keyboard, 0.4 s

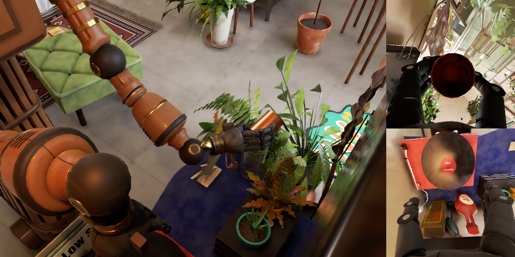R -116 578 205, 0 100 0, 62 0 79, 126, tips 0 -75 145, 23 74 147, 0 74 147, -23 74 147. L 211 742 626, 93 3 36, -34 45 83, 55, tips 0 39 145, 23 -23 147, 0 -34 146, -23 -32 146. Camera 956, 0 76 65, 100 0 0

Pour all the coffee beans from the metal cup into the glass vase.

L> a12 r9 s8 k16 q3 j14 x15
